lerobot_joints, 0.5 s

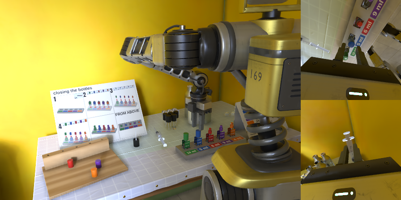R joints 10 55 -31 117 -35 -40 87, 539 -291 1045, 100 0 -2, 0 -100 0, 15. L joints 87 26 -118 111 -104 64 -155, 350 81 865, 0 0 -100, -90 -44 0, 32. Torso joints 474. Base. Camera -532 367 1293, 94 -9 -31, -11 -99 -4
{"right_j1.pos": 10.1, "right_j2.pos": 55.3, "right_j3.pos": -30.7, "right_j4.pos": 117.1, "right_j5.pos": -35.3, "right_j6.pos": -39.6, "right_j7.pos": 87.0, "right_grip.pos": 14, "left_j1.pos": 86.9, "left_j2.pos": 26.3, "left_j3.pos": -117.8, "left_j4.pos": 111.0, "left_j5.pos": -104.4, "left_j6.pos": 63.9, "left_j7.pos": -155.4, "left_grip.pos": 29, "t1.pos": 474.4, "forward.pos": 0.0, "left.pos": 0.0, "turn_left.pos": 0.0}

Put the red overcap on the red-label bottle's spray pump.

{"right_j1.pos": 9.7, "right_j2.pos": 54.9, "right_j3.pos": -30.7, "right_j4.pos": 116.8, "right_j5.pos": -35.9, "right_j6.pos": -39.4, "right_j7.pos": 87.3, "right_grip.pos": 0, "left_j1.pos": 93.2, "left_j2.pos": 46.5, "left_j3.pos": -119.4, "left_j4.pos": 122.6, "left_j5.pos": -103.6, "left_j6.pos": 66.1, "left_j7.pos": -142.7, "left_grip.pos": 29, "t1.pos": 477.2, "forward.pos": -0.2, "left.pos": 0.0, "turn_left.pos": 0.0}
